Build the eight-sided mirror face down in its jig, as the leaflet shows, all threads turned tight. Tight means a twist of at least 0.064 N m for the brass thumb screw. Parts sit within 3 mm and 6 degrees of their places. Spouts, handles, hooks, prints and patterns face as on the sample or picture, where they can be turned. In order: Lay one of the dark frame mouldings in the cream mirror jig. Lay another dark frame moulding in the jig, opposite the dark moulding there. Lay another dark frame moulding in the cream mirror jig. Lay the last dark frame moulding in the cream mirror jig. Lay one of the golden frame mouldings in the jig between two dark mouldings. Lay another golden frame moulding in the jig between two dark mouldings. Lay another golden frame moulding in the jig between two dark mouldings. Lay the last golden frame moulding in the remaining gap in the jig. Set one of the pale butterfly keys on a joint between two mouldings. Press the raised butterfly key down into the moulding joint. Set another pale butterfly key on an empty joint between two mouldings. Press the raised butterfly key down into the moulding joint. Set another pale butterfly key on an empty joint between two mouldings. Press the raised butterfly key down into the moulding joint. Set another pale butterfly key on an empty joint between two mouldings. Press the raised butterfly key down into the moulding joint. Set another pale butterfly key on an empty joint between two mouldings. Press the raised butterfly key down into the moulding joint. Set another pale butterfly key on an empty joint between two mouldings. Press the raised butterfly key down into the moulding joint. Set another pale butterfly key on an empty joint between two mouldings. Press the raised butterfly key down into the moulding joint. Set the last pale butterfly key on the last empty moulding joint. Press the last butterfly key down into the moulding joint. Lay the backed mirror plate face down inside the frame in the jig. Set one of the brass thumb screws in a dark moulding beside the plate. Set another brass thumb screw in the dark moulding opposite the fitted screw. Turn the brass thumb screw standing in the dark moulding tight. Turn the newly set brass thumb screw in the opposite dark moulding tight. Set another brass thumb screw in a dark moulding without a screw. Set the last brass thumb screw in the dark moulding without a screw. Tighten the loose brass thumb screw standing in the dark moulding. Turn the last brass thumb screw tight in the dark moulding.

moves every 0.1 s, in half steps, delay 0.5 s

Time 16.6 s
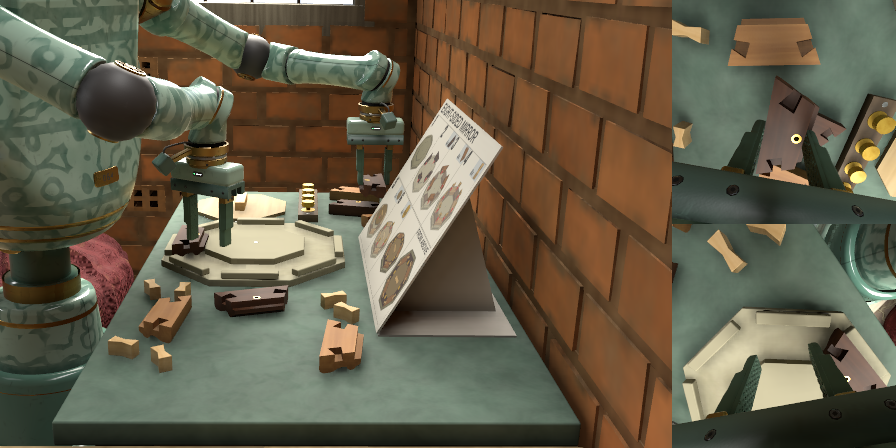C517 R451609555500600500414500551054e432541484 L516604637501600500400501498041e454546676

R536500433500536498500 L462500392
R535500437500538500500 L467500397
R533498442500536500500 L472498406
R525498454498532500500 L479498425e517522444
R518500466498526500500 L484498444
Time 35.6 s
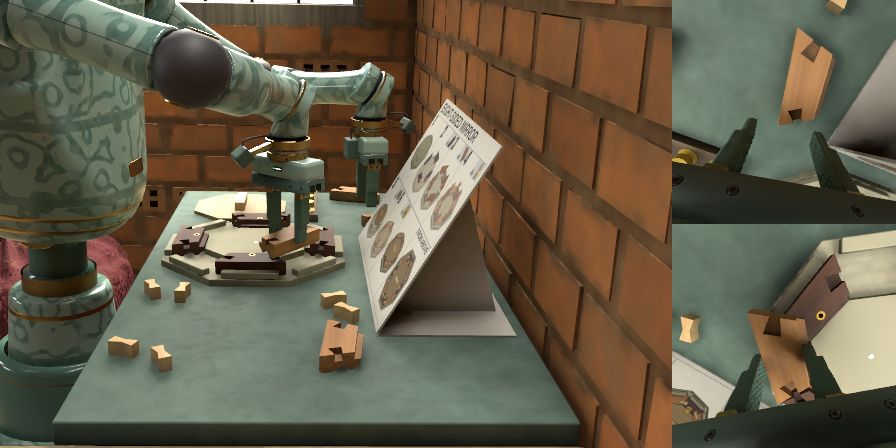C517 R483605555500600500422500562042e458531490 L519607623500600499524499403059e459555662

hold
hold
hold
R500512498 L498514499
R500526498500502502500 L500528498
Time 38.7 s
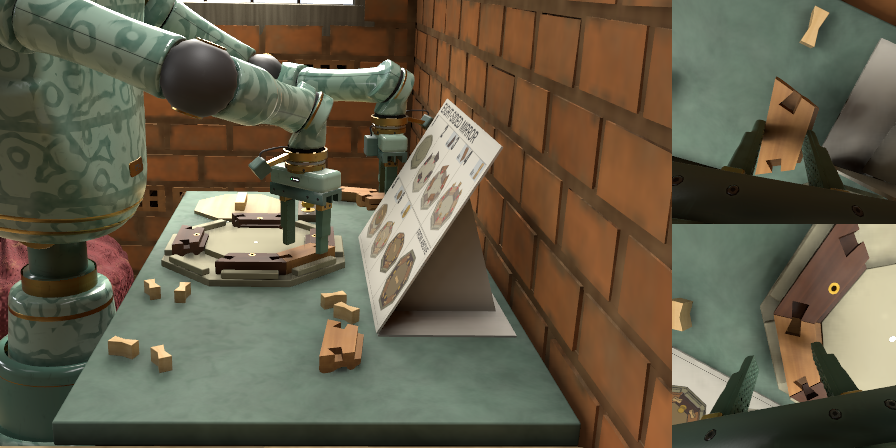C517 R489609551501600500420501560060e456534489 L523604621502600500509499400041e460554661

R520498402498478500500 L439500472500534502500
R520498402500478500500 L443500469500532502500e485516506
R518500400500478500500 L443500465498532500500
R518500400500478500500 L446500460498534500500
R519500404500478498500 L452498457500534500500
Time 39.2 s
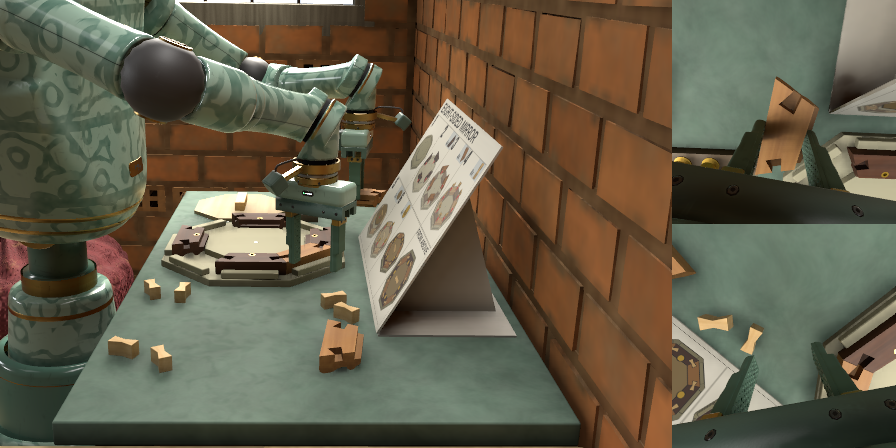C517 R494609526500600500409500542060e448533473 L507603618501600499478500402041e454556669

R520498408498478499500 L456500458500534502500
R517500415498478500500 L463500460500532502500
R514500432500480500500 L473500466500528500500
R508500450500484498500 L479498474500524500500
R504498474 L488498486498514500500
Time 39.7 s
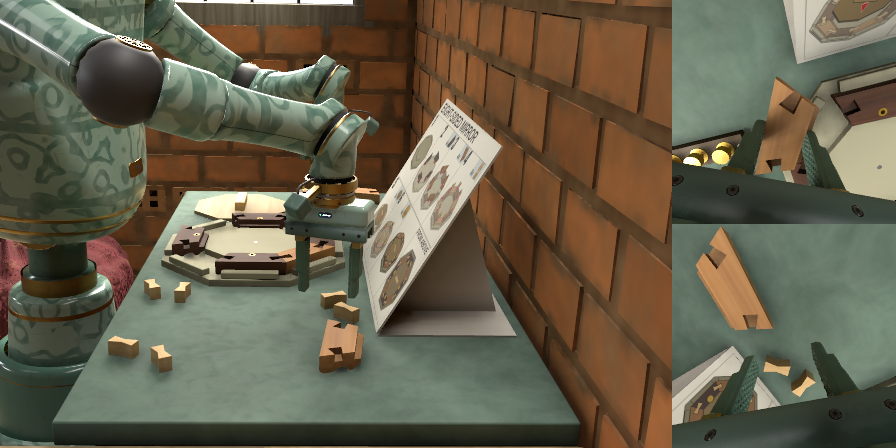C517 R499609500500600500403500523060e440532463 L493603608501600499450500413041e452560669

hold
R500498500
hold
hold
hold
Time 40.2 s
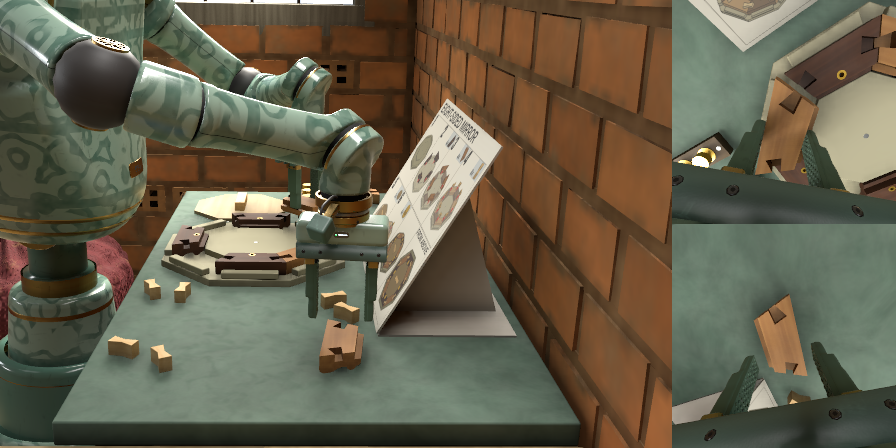C517 R502609484500600500400500508060e437533459 L486603600501600499431500427041e453561665

R498514500 L498514500
R498530500 L498526499
R498536500 L497528497e484522487
R500532502 L497524495
R500524500 L497522497
R498516500 L498520499
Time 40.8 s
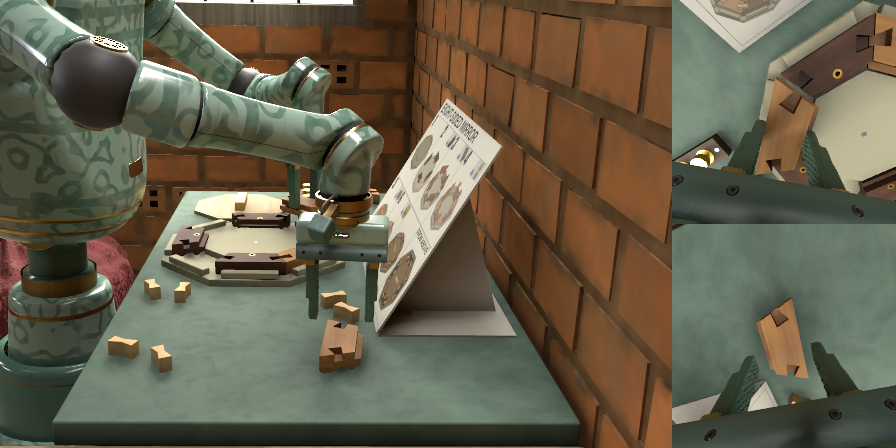C517 R502610484500600500400500508060e437533460 L486604600500600498431499427041e452562665

R498508500 L498516500
L498514500
L500508502
R500498500
hold
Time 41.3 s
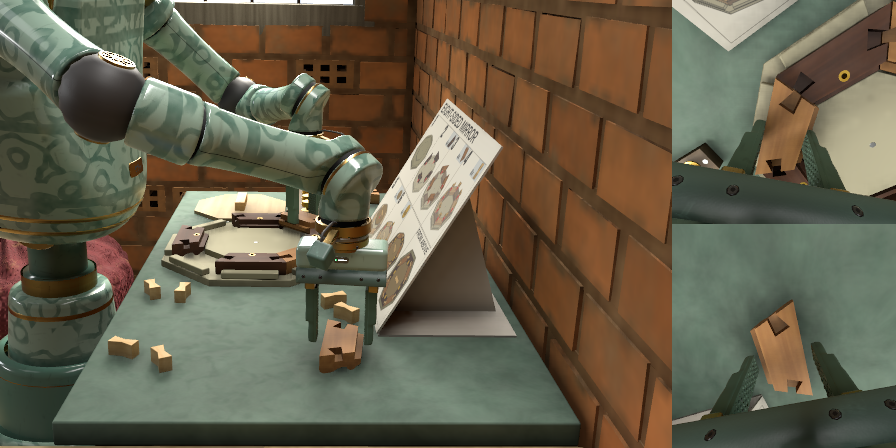C517 R502618484500600500400500508060e437537462 L485611599500600498431499427041e449566663

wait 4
R500498502
hold
hold
hold
R500498500500500500460 L500500502502500500518
R500498500500500500460
R500498500500500500460 L500498500
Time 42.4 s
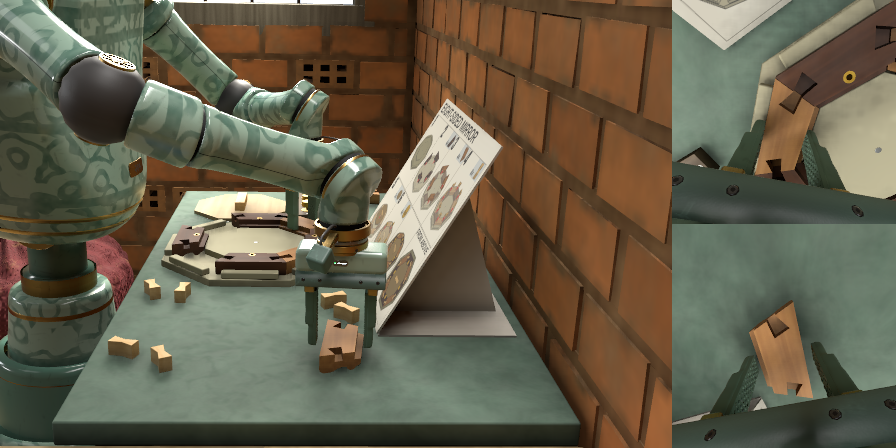C517 R502618484500600500400500508060e437537462 L485613599500600498432499427041e448567663

R498500500500500500490 L498496499
R498500500500500500490 L498494499
R498496500500500500490 L500494500
R500484500 L500490500
R498468500e502478491 L500484502
R492456508500494500500 L502480510500496500500
